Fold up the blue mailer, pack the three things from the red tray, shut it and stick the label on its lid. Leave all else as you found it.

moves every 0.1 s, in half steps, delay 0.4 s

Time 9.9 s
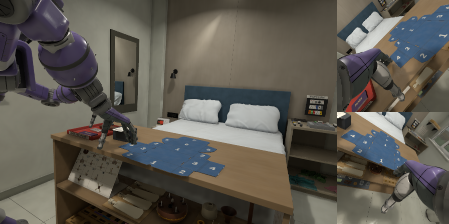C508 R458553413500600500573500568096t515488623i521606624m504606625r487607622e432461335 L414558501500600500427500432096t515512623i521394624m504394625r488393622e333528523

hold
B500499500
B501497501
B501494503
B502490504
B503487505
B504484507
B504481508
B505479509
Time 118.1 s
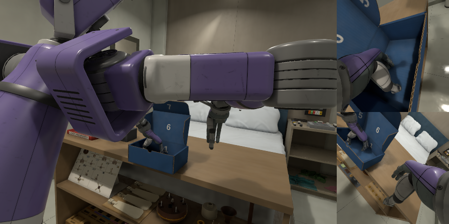C508 R544550416498600492515508598068t515505625i521588625m504588625r488589622e550493322 L485590477485599495405484473060t515491624i520415625m504416625r488415622e403503469

L486522496t500507500i501493501m499492500r500494500
L485512497501496511500t500512500i501487501m499484500r500488500
L483506498506484510500t500512500i501482500m499481500r500488500
L481504504514472508500i501482498m500485499
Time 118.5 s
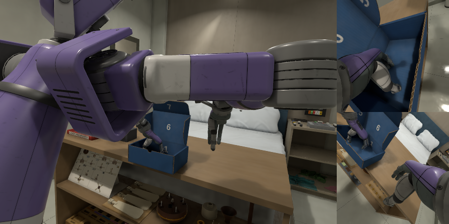C508 R544550416499600492516508598068t515505625i521588625m504588625r488589622e550493322 L485590477485599495405484473060t515491624i521415625m505416625r488415622e403503469

R503502501 L483506510520460507500i499483496m500491499e511488499
L482504513526452506500i499491497
L482504517527450503500i499497498m499500500
L485502522528452500500i499499499m500504501
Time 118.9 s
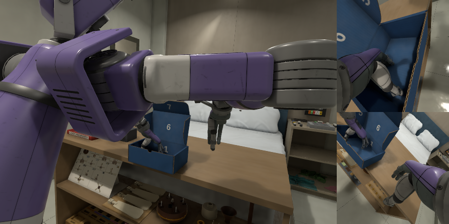C508 R544550416499600492516508598068t515505625i521588625m504588625r488589622e550493322 L482589477482598499409483462091t515504624i522398626m504397625r487402622e403501469

L484502529521464500500i500504501m500507501
L480502539512480500500i500503500m500506501
L474504551e486496503
L466504563i500498499m500502500e475492505
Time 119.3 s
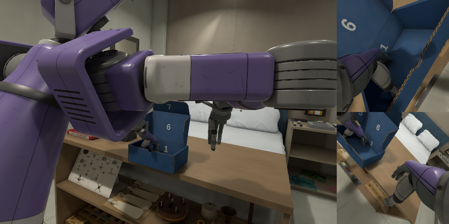C508 R544550417499600492515508598068t515505625i521588625m504588625r488589622e550493322 L478590481480597511429493430094t515505624i521396625m504395624r488401622e406503468

L461500570e466494505
L458500576e464496504
L456502580e470496503
L456500577500502500500
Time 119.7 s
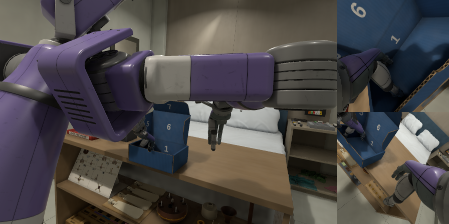C508 R544550417499600492516508598068t515505625i521588625m504588625r488589622e550494322 L473590492478597514435497424088t515505624i521403627m504401625r488401622e403503469

L456500580
L457502575e472516500
L470496553e479516500
L489488522
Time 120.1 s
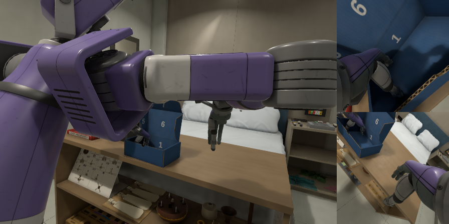C508 R544550417499600492516508598068t515505625i521588625m504588625r488589622e550493322 L463590509478597514435496424087t515505624i521403627m504402625r488401622e396502470

L508464493499500498500
L519436473497498495500
L515416462491494489500
L503404460487492485500e454442496
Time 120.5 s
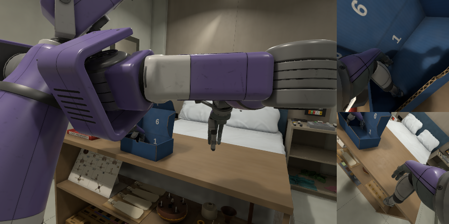C508 R544550417499600492516508598068t515505625i521588625m504588625r488589622e550493322 L457589521478597514435496425087t515505624i521403627m504402625r488401622e392504470

L476412454487490485500
L455430445487488489500
L433450446488486491500
L416464453491486491500
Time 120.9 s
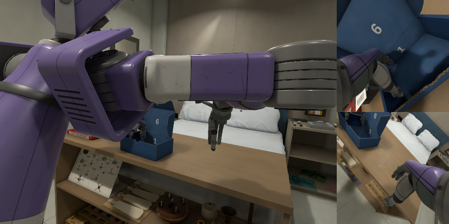C508 R544550417499600492515508598068t515505625i521588625m504588625r488589622e550493322 L460572513486599508437497423087t515505624i521403627m504402625r488401622e385494469

L403474470493484495500
L392482487495484496500e400498457
L388488501496482497500
L383490508497482499500
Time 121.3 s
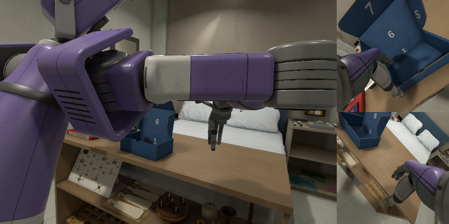C508 R544550417498600492515508598068t515505625i521588625m504588625r488589622e550493322 L449561503493600500443496418087t515505624i521403627m504402625r488401622e371489467

L382492514498482501500
L382492514498482501500
L386492514499482498500
L384490515499482498500
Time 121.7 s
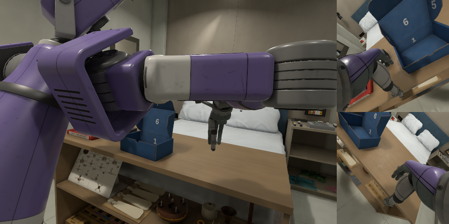C508 R544550417499600492515508598068t515505625i521588625m504588625r488589622e550493322 L426556501496600497454496411087t515505624i521403627m504402625r488401622e349490457

L383490513498482501500
L383492513498482501500
L388492513500484500500
L391492513500484500500e476528449
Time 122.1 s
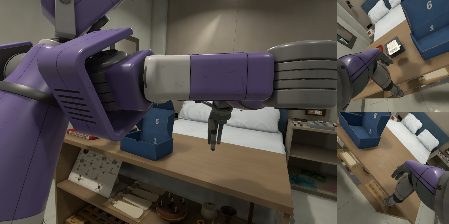C508 R544550417498600492515508598068t515505625i521588625m504588625r488589622e550493322 L400554504498600496467495406087t515505624i521403627m504402625r488401622e332496443

L418494509500486500500
L453496506500492500500
L481498504
L497500502
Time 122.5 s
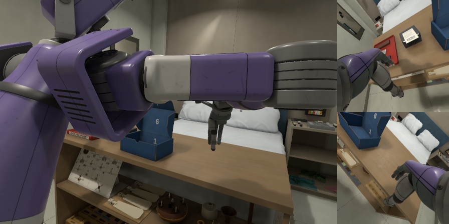C508 R544550417499600492515508598068t515505625i521588625m504588625r488589622e550493322 L374552507499600495479495402087t515505624i521403627m504402625r488401622e322502429

L500500500
hold
hold
hold
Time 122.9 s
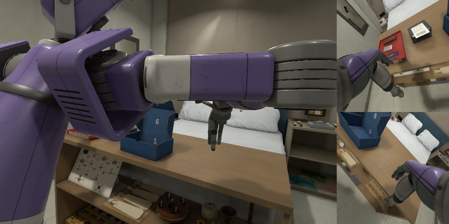C508 R544550417499600492516508598068t515505625i521588625m504588625r488589622e550493322 L365552508499600495484495401087t515505624i521403627m504402625r488401622e320505424

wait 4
B500502499
B501506498
L497500499 B502509497
B503512495
B503516494
B504519493
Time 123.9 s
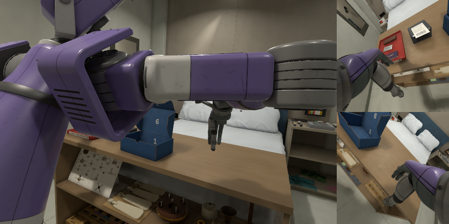C508 R544550417499600492516508598068t515505625i521588625m504588625r488589622e550493322 L365551508499600495484495401087t515505624i521403627m504402625r488401622e319505424

B504522492
B505524490
B506527489
B506530489
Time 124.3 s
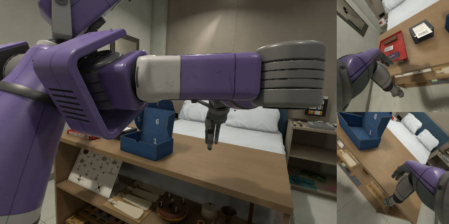C508 R540550419498600492517508598068t515505625i521588625m504588625r488589622e543493325 L363551513499600495482495402087t515505624i521403627m504402625r488401622e315505431

L501500502 B506532488
B507534487
B507535487
B507536487
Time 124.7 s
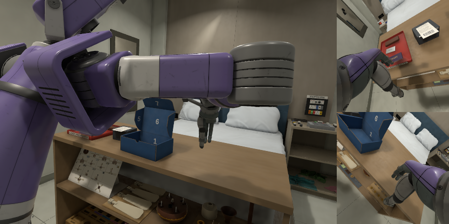C508 R534550423498600492520508598068t515505625i521588625m504588625r488589622e533493329 L359551522499600495480495402087t515505624i521403627m504402625r488401622e309505442

B508537486
B508538485
B508538485
B508539485
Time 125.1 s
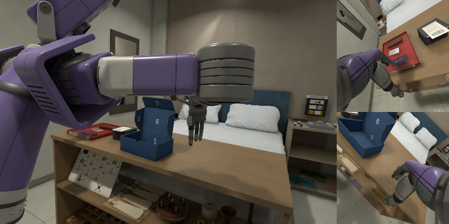C508 R525550428498600492524508597068t515505625i521588625m504588625r488589622e520493335 L354551535499600495476495403087t515505624i521403627m504402625r488401622e300505457

B508538486
B508538486
B507536486
R500500500 B507535486
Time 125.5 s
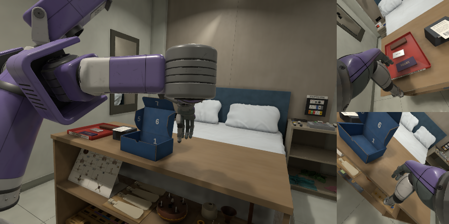C508 R515550435498600492528508596068t515505625i521588625m504588625r488589622e506493342 L349551549498600495471495404087t515505624i521403627m504402625r488401622e292505474

B507534487
B507534487
B506531488
B506529489
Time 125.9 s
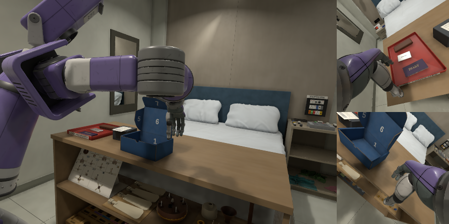C508 R507550442497600492532508594068t515505625i521588625m504588625r488589622e496493348 L346551562498600495468495406087t515505624i521403627m504402625r488401622e287505486

B505526490
B505524491
B504521492
B504518493
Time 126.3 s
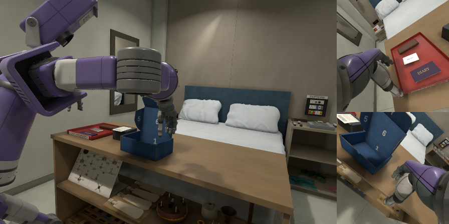C508 R499550448497600492536508593068t515505625i521588625m504588625r488589622e485493355 L342552575498600495464495407087t515505624i521403627m504402625r488401622e281505502

B503515494
B502512495
B502509497
B501505498
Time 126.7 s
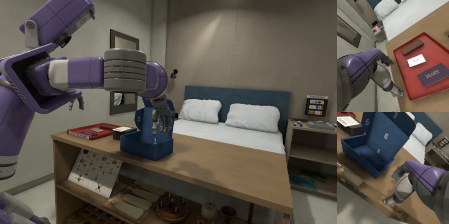C508 R493550453497600492538508592068t515505625i521588625m504588625r488589622e477493360 L340551584498600495461495408087t515505624i521403627m504402625r488401622e277505513

hold
hold
hold
hold
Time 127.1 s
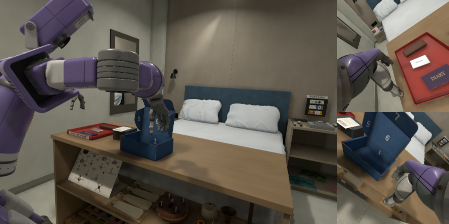C508 R490550456497600492540508591068t515505625i521588625m504588625r488589622e472493363 L340551589498600495460495409087t515505624i521403627m504402625r488401622e275505519

L503504498t500499500i500497499m500501500
L519518480502500499500t500495500i500499498m500505500r500504500
L538536462502502499500i500503498
L559554442503502498500t500495501i500497499m500502500r500504500
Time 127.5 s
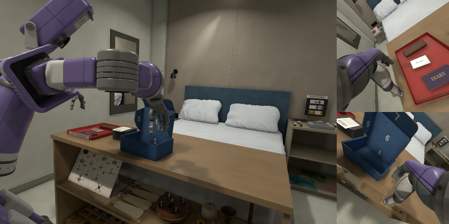C508 R490550455497600492540508591068t515505625i521588625m504588625r488589622e472493363 L340551589498600495460495409087t515505624i521403627m504402625r488401622e275505519

L573566429505502497500t500499500i500498499m500501500r500501500
L567562432505502497500t500499500i500501500r500501500
L554552445503502498500t500493500i500507500m500502500r500501500
L531530469t500501500i500501500m500501500
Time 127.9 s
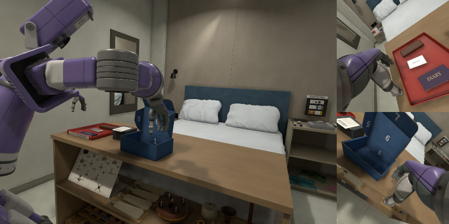C508 R490550456497600492540508591068t515505625i521588625m504588625r488589622e472493363 L344555585498600496459496409081t515501624i521405626m504406625r488404622e275505519

L510510490i500501500
hold
hold
L500500500
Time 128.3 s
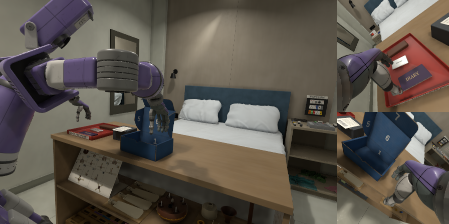C508 R490550456497600492540508591068t515505625i521588625m504588625r488589622e472493363 L358568571500600500458500409076t515497625i521405626m504407625r488405622e278503524

hold
L502502499
L511518499
L521538497
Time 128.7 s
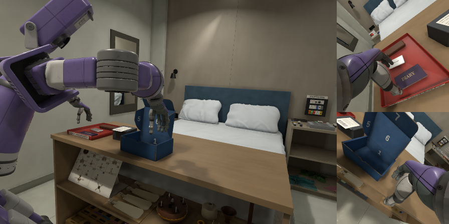C508 R490550456497600492540508591068t515505625i521588625m504588625r488589622e472493363 L360570569500600500458500409078t515500625i521406626m504407625r488406622e279502524

L529556498
L530566497
L520568498
L509558500e529514518
L502542499
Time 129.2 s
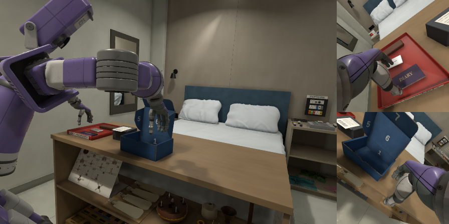C508 R490550456497600492540508591068t515505625i521588625m504588625r488589622e472493363 L363575569500600500458500409078t515500625i521406626m504407625r488406622e285501529

L499524498
L500508500
L500502500
hold
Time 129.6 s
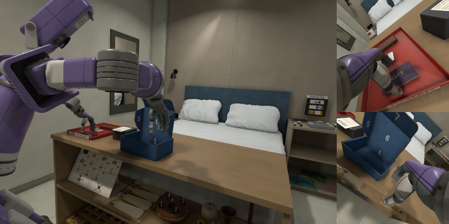C508 R490550456497600492540508591068t515505625i521588625m504588625r488589622e472493363 L366589569500600500458499409078t515500625i521406626m504407625r488406622e292503535

hold
Lt500496500i500504500m500505500r500504500
hold
Lt500496500i500504500m500505500r500504500
Lt500496500i500504500m500505500r500505500
Lt500496500i500504500m500505500
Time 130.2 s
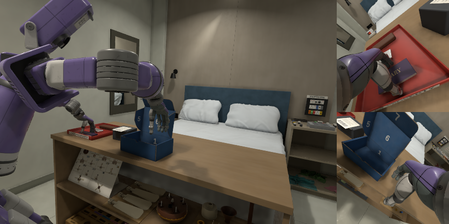C508 R490550456497600492540508591068t515505625i521588625m504588625r488589622e472493363 L366591569500600500458500409078t515500625i521406626m504407625r488406622e292503535

Lt500496500i500504500m500505500r500505500
Lt500496500i500504500m500505500r500505500
Lt500496500i501504500m500505500r500505500
Li501505500m500505500r500505500
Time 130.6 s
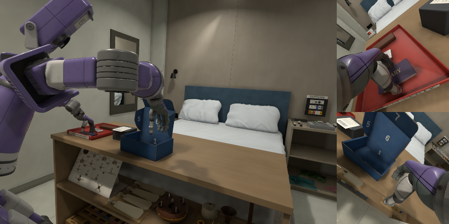C508 R490550456497600492540508591068t515505625i521588625m504588625r488589622e472493363 L366591569500600500458500409068t515495625i521411626m504413625r488411622e292503535

Lt500501500i500505500m500499500r500505500
Li500505500m500499500r500505500
Li500505500r500505500
Lt500495500i500501500m500502500r500501500
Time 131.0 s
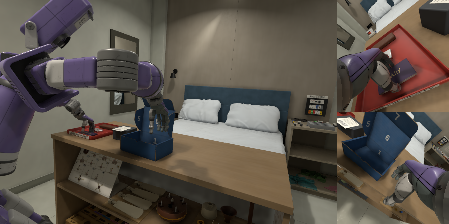C508 R490550456497600492540508591068t515505625i521588625m504588625r488589622e472493363 L366591569500600500458500409058t515491625i521417626m504419625r488418622e292503535

Lt500486499i500503499m500504499r500501500
Lt501480498i500507499m500506499r500502499
Li500509499
L500496500t500481498i499512499m500507499
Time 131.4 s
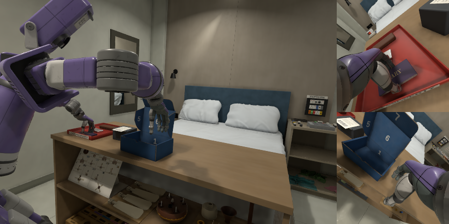C508 R490550456497600492540508591068t515505625i521588625m504588625r488589622e472493363 L366591569500600500458500409057t515493625i521422626m504419625r488423622e292503535

L500486500
L506466499
L517444497498502501500i500511498r500502500
L541434491495508503500
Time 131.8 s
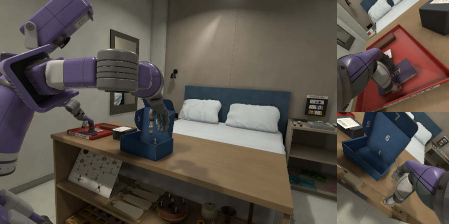C508 R490550456497600492540508591068t515505625i521588625m504588625r488589622e472493363 L366591569500600500458500409053t516489624i521421625m504421625r488422622e292503535

L571438483493512504500
L593446470491514505500e566478541
L604452457491514505500e587474545
L603460442493510504500e592478540
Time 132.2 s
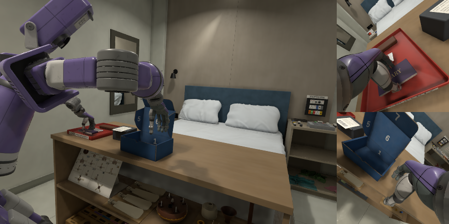C508 R490550456497600492540508591068t515505625i521588625m504588625r488589622e472493363 L368584568500600499457499410053t516490625i521422626m504422625r487422621e290502534

L594470426495508503500e597482533
L590474415497506502500t499481498i500510499m501505499e600486527
L590478403e609488522
L589484397e624488513
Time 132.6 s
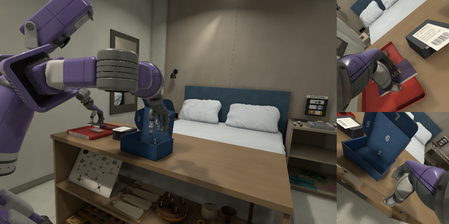C508 R490550456497600492540508591068t515505625i521588625m504588625r488589622e472493363 L387572562496600494449493414053t516490625i521422625m504422625r487422622e303498541

L589486397e630490503
L592488402e630496491
L599492407e637500478
L604498419502500499500e633502464
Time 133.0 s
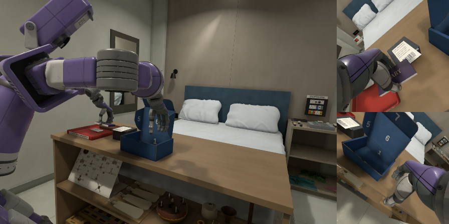C508 R490550456497600492540508591068t515505625i521588625m504588625r488589622e472493363 L407566544494599491446490417053t516490624i521422625m504422625r487422622e325494547

L610498422e628506454
L615496426503500496500e621508441
L612504430e611514433
L605512446503502496500e594518431
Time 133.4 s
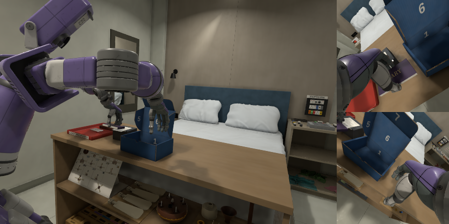C508 R490550456497600492540508591068t515505625i521588625m504588625r488589622e472493363 L427563522494599491446490417053t515490624i521422625m504422625r487422622e355493546

L594528468504502495500e575526437
L578544493506500494500
L566560516506500494500
L552568528506502494500
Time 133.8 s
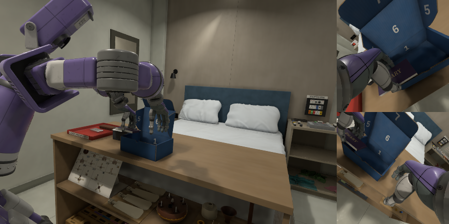C508 R490550456497600492540508591068t515505625i521588625m504588625r488589622e472493363 L451563506495600493446491416053t515490624i521422625m504422625r487422622e381495533

L539568529506502494500e512566477
L526562522506500494500e502572483
L512556514e497564486
L502544508e492552491
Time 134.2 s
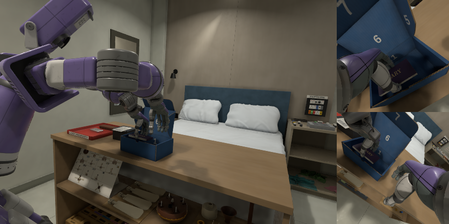C508 R490550456497600492540508591068t515505625i521588625m504588625r488589622e472493363 L471574503498600497446496416053t515490624i521422625m504422625r487422622e396505520

L499538503e492546491
L499526503e493534492
Le495522496
hold
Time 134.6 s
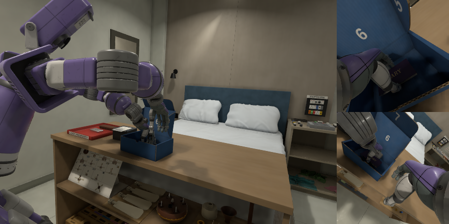C508 R490550456497600492540508591068t515505625i521588625m504588625r488589622e472494363 L476586507500600499446499416053t515490624i521422625m504422625r487422622e396516516

hold
hold
Lt499490499i500505499m500503499r500501500e497508499
L498498501t500499500i500500501m500501500r500500501
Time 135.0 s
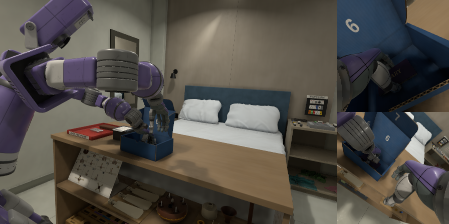C508 R490550456497600492540508591068t515505625i521588625m504588625r488589622e472493363 L476591507500600500445500416053t515490624i521422625m504422625r487422622e394524515

L500492500t500501500i500499500m500499500r500499500e496510500
L500482500t500501500i500498500m500498500r500498500e497506502
L496458497t500502500m500498500r500497499
L493432495t500502500i500497500m500497500r500497500
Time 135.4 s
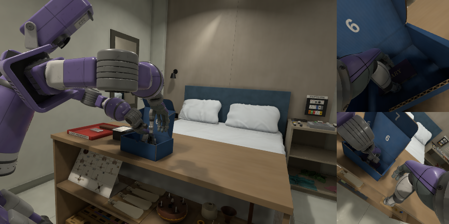C508 R490550456497600492540508591068t515505625i521588625m504588625r488589622e472493363 L476591507500600500445500416053t515490624i521422625m504422625r487422622e394524515

L484416488499500503500t500507500i500491500m500491500r500490500
L469414485497500504500t500505500i500491500m500491500r500490500
L441430485494500506500t500503500e474460544
L415452488491500508500e455466555
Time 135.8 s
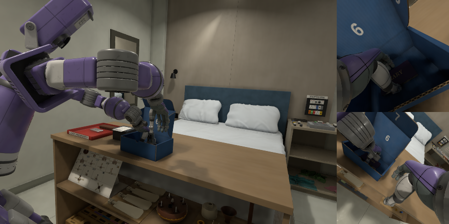C508 R490550456497600492540508591068t515505625i521588625m504588625r488589622e472493363 L476586507501600500445500416058t515492624i521419626m504420625r487420622e393524516

L395474504491500508500t500499500e434484562
L385488523491500508500e415496566
L382498548e398498567
L386504566e383498561
